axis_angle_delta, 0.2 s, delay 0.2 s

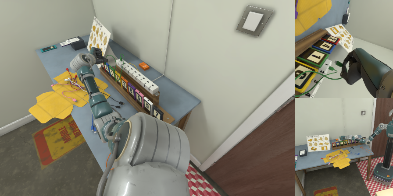R 367 -777 1027, -61 -68 -41, 75 -67 0, 0, tips 16 39 107, 19 52 108, 7 45 63, -11 43 56, -22 41 51. Base. Head -85 48. Camera 60 -85 1470, 6 -67 -74, -100 -9 0

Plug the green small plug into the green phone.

position: -1.5 -2.2 -2.5; rotation: -0.61 0.54 -0.58 5.1; gripper: 0.0; thumb: 0.3 1.0 -0.6; index: 0.2 -0.9 -0.6; middle: 0.0 0.1 -0.1; ring: 0.0 0.0 0.0; little: 0.0 0.1 -0.1
base: 0.0 0.0 0.0
